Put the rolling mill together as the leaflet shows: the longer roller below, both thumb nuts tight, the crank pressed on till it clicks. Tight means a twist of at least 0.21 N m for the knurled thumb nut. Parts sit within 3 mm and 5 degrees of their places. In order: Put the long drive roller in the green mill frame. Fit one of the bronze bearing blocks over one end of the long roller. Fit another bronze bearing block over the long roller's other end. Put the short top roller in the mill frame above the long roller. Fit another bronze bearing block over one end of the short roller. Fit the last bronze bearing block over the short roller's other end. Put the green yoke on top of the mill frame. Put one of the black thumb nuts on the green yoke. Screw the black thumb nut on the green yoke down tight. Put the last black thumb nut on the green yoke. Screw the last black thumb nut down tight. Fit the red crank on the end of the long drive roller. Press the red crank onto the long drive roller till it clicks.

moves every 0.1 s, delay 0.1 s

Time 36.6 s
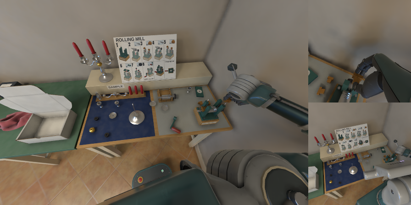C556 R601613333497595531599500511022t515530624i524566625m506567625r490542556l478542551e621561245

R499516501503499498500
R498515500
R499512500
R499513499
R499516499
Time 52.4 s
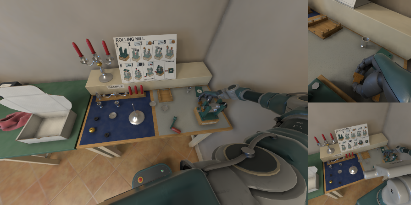C556 R589662359467592478467511594022t515530623i523567625m506567624r490540563l479540557e612566282

R495478499500495500500r500500497l500500498
R484468498501488500500i499491498r500500497l500500498
R471462496501480500500
R462458493500474500500r500501497l500501498
R459455488500471500500
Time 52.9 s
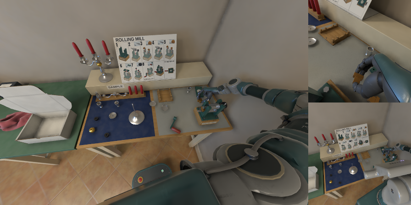C556 R583651358472592474452510587022t515530624i523567625m506567624r491540559l479540554e613562281

R461453481500469500500
R467452474500469500500r499501499l500501498
R476453467500468500500
R484454461500468500500
R496460460499468500500r500501499
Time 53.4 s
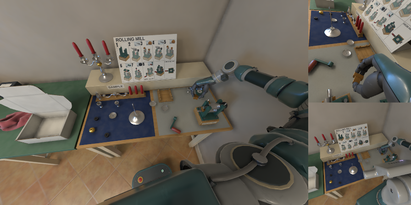C556 R566627348490592463414511550022t515530624i523567625m506567624r490541557l478541551e614558280

R506467461499469500500
R516479470499472501500
R521489480499476501500
R520498490499482500500
R515501497499488500500
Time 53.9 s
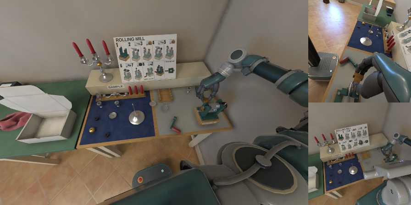C556 R572613332510592463401511500022t515530624i523567625m506567624r490542556l478541551e615555277

R508502499499493500500
hold
hold
hold
hold
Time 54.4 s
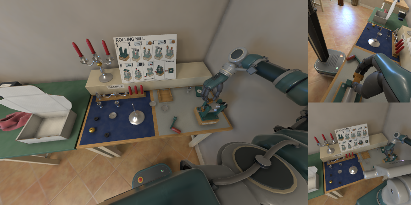C556 R576614331514592463401510488022t515530624i523567625m506567624r490542556l478541551e615556278

R499506499500499501500
R499513499500498501500
R500515499
R500512499
R500509498
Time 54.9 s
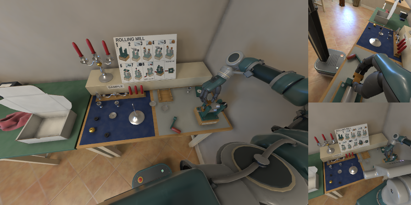C556 R576619331514592463401509487022t515530624i523567625m506567624r490542556l478541551e614557279

R499509498t500512496i500494498m500493498r500501500
R500509499t500504499i500498499m500498499
R500508499t500499500i500501500m500501500r500499500
R501507499t500499500i500502500m500501500r500499500
R501506499t500498500i500502500m500502500
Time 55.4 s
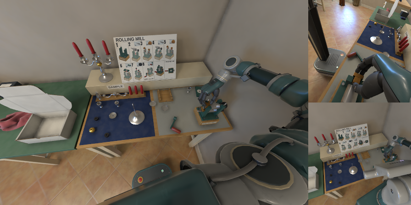C556 R577624331514592463401509487025t515528624i523568625m507568625r490542556l478541551e614558280

R500504499t500498500i500503500m500502500
Rt500498500m500502500
Rt500497500i500501500r500500501l500499501
Rt500497500r500498503l501497503
R500497498r500499506l500498505
R500487498t500498500i500501500
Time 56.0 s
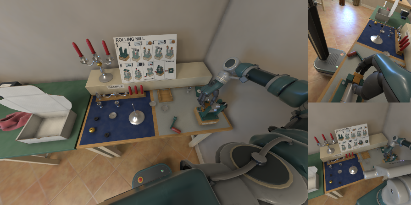C556 R577625331514592464401509487031t515525624i523571625m507571625r490541557l478540552e614558280

R499477499501501501500t500497501i500502501m500502501r500500503l500500503
R498475501502509501500r500500502l500501503
R496477503502519501500i500501500m500502500r500500502
R493480508503527501500r500500502l501500502
R489481513504531501500r500500502
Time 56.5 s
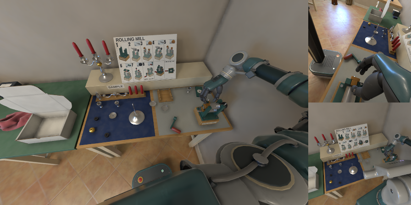C556 R576616332508593464400509500036t514521624i524572626m507572626r490540563l478540557e616555276

R486484519504533500500r500500502l501500501
R484488524504533499500l500500501
R485492527505533499500
R487494529505533499500
R493498529504533498500
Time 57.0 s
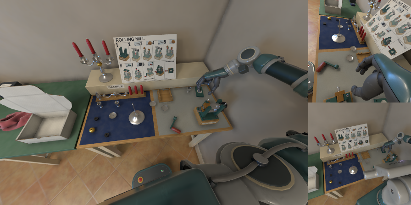C556 R569609344490595472417507555036t514521625i524572625m507573625r490540566l479539559e618550269

R499501528503532498500
R506503527504531498500
R513505525503530497500
R520508522503529497500
R525511520502528497500
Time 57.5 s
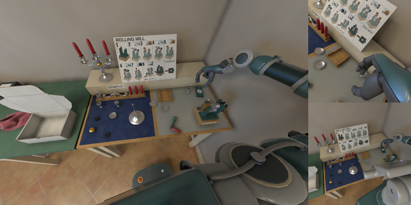C556 R570610359482597486460506591036t514521625i524572625m507573625r490540566l479539559e618549268

R528513517502528496500
R529514515501527496500
R530516511501527496500
R530518509501527497500
R528520506500527497500
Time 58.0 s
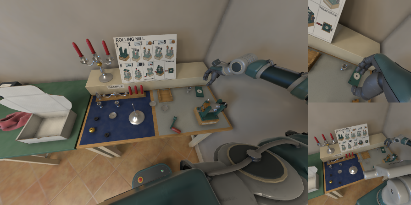C556 R584617369484599497508504600036t514521625i524572625m507573625r490540566l479539559e618550269

R525522503500527496500
R522525500499528496500
R520527498499529496500
R517530494498530496500
R513533490498532496500
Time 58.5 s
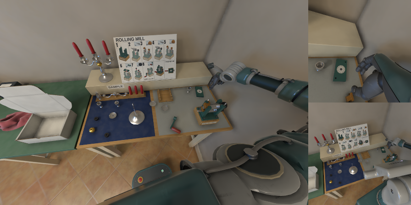C556 R598630371490599503555503583036t514521625i524572625m507573625r490540566l479539559e616554274

R509534486498533497500
R506535484498533497500
R502533482497531497500e488519520
R499530482497527497500
R498520486498520498500
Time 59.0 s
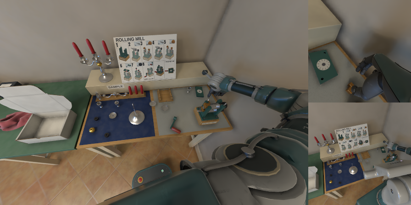C556 R603648364498600502592501540036t514521625i524572625m507573625r490540566l479539559e612564283

R498514489498513499500
R498506494499506500500
hold
R499499499
hold
R499500499
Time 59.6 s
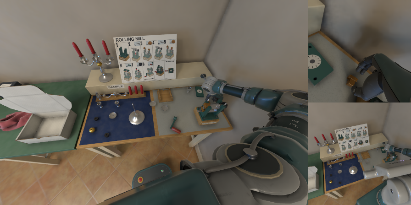C556 R603654360500600500598500520036t514521625i524572625m507573625r490540566l479539559e609568287

R499507499
R499514499
R499516499
R500513499t501504500i500498500m500498500
R499508498t501506500i500492500m500492500
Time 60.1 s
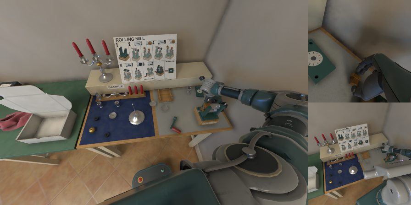C556 R603660360500600500598500520036t514521625i524572625m507573625r490540566l479539559e608570288

Ri500490500m500489500
Rt500505500i500495500m500495500
Rt500502500i500498500m500498500
Rt500509498i500498499m499499499
Rt501515495i499494498m499494497r500500497l500500497
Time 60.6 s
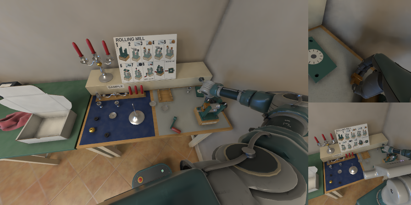C556 R602661360500600500598500520025t515526625i524565626m507566625r490540566l479539559e607571288

R500498499t502521493i499491497m499491496l501500497
R500489499500501500500t502519494i499490497
R499478499500502500500i499489497m500490497r500500497l501501498
R499465498500504500500l501500498
R498455497500505500500r500500497l500500498
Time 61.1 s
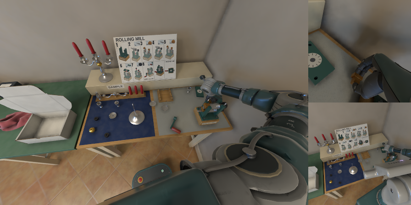C556 R602656360500600500598500518022t515528624i524565625m506565625r490540562l479540556e608570287

R498447494500505500500i498490497r500500497l500500498
R497444490500505500500
R497443485500504500500r500501497l500501498
R497445479
R497451471499501500500
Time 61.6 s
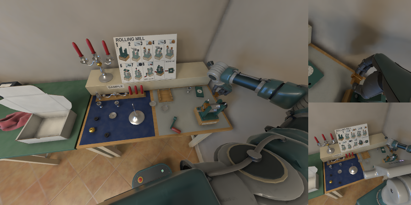C556 R602628356500600500599500510021t515528624i524565625m507565625r491541558l479540553e613560281

R497459465r499501499l500501499
R498472461
R499484461500499500500
R499493468r500501499l500501499
R499498478500499501500
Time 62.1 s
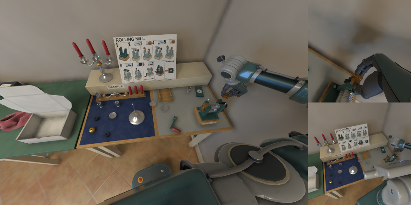C556 R601613338501600500599499510021t515528624i524565625m506565625r490542557l478541552e618549267

R499500489e502496490
Re501502496
R499499499
hold
R500500499500500499500
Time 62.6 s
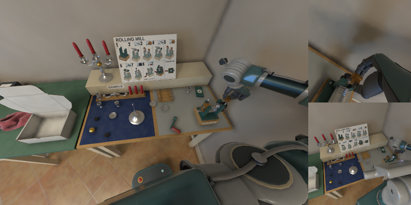C556 R601613334500600500599500511021t515528624i524565625m506565625r490542556l478542551e619546262

R499506499499500497500
R499513500498500496500
R499515500499500497500
R500513499500500498500
R499511498
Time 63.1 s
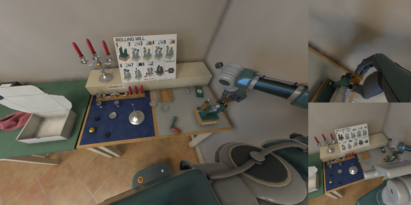C556 R601618334504600499599496511021t515528624i524565625m506565625r490542556l478542551e619548265

R499509498t501514496i499492498m499493497r500501500
R498508499t500505499i500497499m500497499r500501500
R498509499t500499500i500501500m500501500r500499500
R498508499t500499500r500499500
R498506499t500499500i500502500m500502500
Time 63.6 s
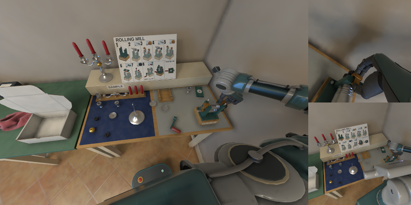C556 R601623334504600499599496511024t515526624i524566625m506566625r490542556l478542551e618549267

R498503499t500498500i500503500m500502500
Rt500496500i500505500m500505500
Rm500504500
Ri500502500
R499497499
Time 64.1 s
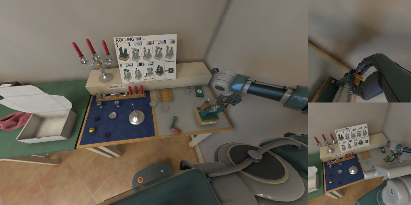C556 R600625334504600498599496511033t515523624i524571625m506571625r490542556l478542551e618550268

R499488499
R499479500t500497500i500502500m500503500r500499502l500499501
R498481506500504501500t500492500i500508500m500508500r500499506l501497503
R496491517500508502500t500487500i500513500m500513500r500499505l501498506
R494503534501511502500t500486500i500514500m500514500l500499504
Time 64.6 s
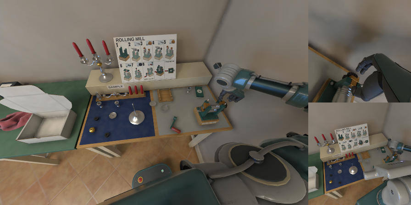C556 R600618337503600499600497507043t515518624i524576625m506576626r490541559l478540553e618549268

R493512547501512502500r500500502l500500502
R494521553501511502500i500505500r500500502l500500502
R495528554501510502500
R497535552502509501500r500500502
R498539549502507500500r500500502l500500502
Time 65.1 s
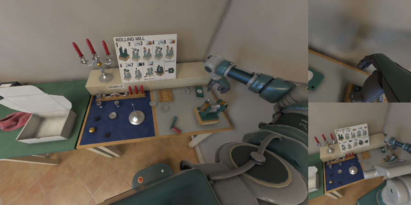C556 R597628361499600499599501487067t515506624i524588625m507588626r490541563l478540557e609564288

R498542547e461526538
R496543545r500500502e456523537
R495540540501498499500
R494536533501496499500l501499501
R494528523501495499500
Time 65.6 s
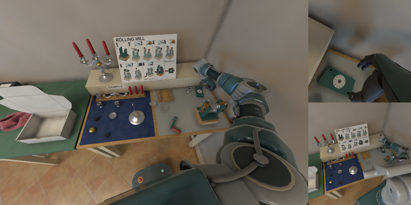C556 R596650384499600499599501484067t515506624i524588625m507588626r490541566l478540559e588577307

R496518514501496499500
R499508506
R500502501501499499500
hold
R499499498
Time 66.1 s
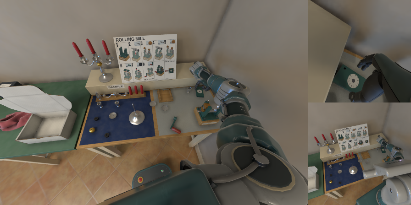C556 R595657390500600500599500489067t515506624i524588625m507588626r490540566l479539560e577582313

hold
hold
hold
R499498498
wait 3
R499506498
R499513498
R498516498
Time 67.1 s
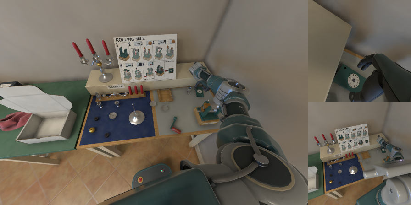C556 R594659390500600500599500489067t515506624i524588625m507588626r490540566l479539560e576582313

R498513498t500504500i500498500m500497500
R499507498t500509500i500492500m500492500
R500502498t500512500i500488500m500488500
Rt500503500i500499500m500499500
R499499498t501508500i499498500m500497499r500500498l500501498
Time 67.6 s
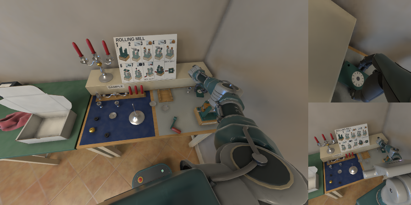C556 R594664390500600500599500489053t515513624i524581626m507581626r490540566l479539560e573585314

Rt501517498i499495499m500495498r500500497l500500497
Rt502522497i499490499m499490498l501500497
R500497498r500500497l501500497
R500491498500497500500t501523495i499487498m499487497r500500497
R500482498500493500500l500500498
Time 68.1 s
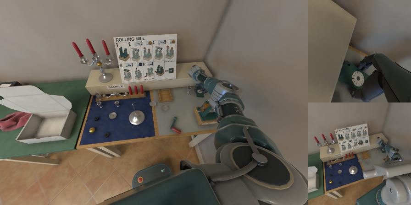C556 R594664390500600500599500489051t515515625i523581625m506581625r491540562l479539556e573585314

R503474497500485500500m500487497r500500497l500500498
R507468495501477500500l500500498
R512464491501471500500
R514462487500469500500i500488499r499501497l500501498e547472469
R514461482500468500500e545468465
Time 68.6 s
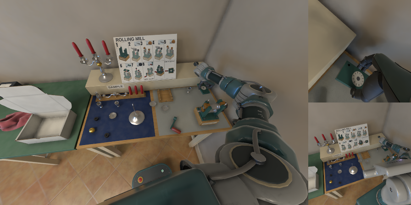C556 R598650388500600500597500526050t515515624i523581625m506581625r491540559l479539553e591578305

R512460477500468500500
R509461470501468500500
R505462465501468500500r500502499l500501499
R499462459500468500500
R494462455500468500500
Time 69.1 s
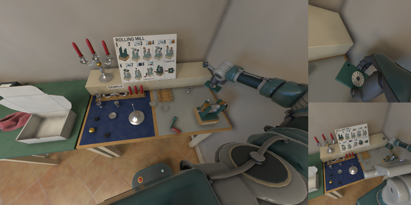C556 R603631374501600500567499574050t515515624i524581625m506581625r490542556l478541551e612560282

R490463451500469500500
R486465449500471500500
R482468447500472501500e505465445
R479473447500473501500e500470448
R478482451500476501500
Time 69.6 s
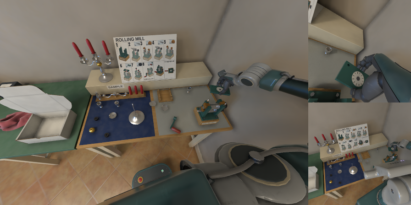C556 R596614349501600500519500598050t515515624i524580625m506581625r490543556l478541551e620540253

R478491458499479500500
R483499470499484500500
R489503481500489501500
R494504491500495501500
hold
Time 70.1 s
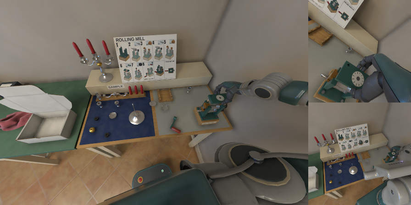C556 R589612332500600501489499599050t515515624i524580625m506581625r490543556l478541551e618530237

hold
R499498500
hold
R499500500499500500500
R498503500
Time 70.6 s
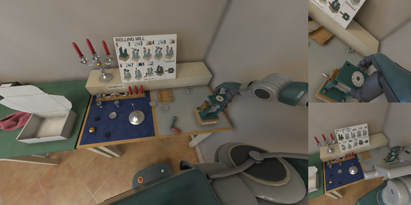C556 R588613332500600500489500599050t515515624i524580625m506581625r490543556l478541551e618530237

R498504500499500500500
R498504499499500500500
R499503499
R499503499
R499504499
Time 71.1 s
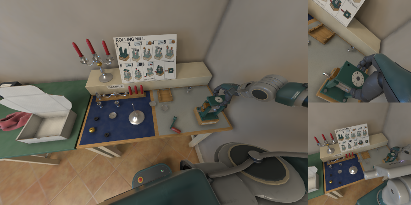C556 R588615332500600498489502599050t515515624i524580625m506581625r490543556l478541551e618531239

R498504499
R498504499
R499503499
R499503499
R498503500
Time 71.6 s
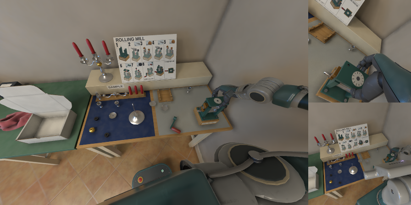C556 R588618332500600498489502599050t515515624i524580625m506581625r490543556l478541551e618532240

R498504500500500500500
R499505499t501518497i499491499m500491498
R499505499t500506500i500497500m500497500
R499504499t500499500i500501500m500501500
Rt500499500m500501500
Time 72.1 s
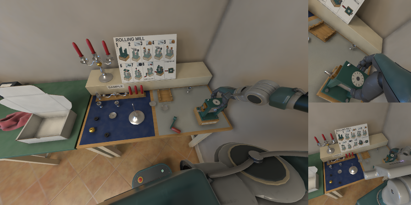C556 R588621332500600498489502599052t515514624i524581625m507581625r490543556l478541551e619533241

Rt500499500i500502500m500502500
Rt500498500i500503500m500502500
Rt500493500i500506500m500506500r500499501l500499501
Rr500498504l501498503
Ri500503500m500503500r500499504l501498505
R498501499r500499507l500499503
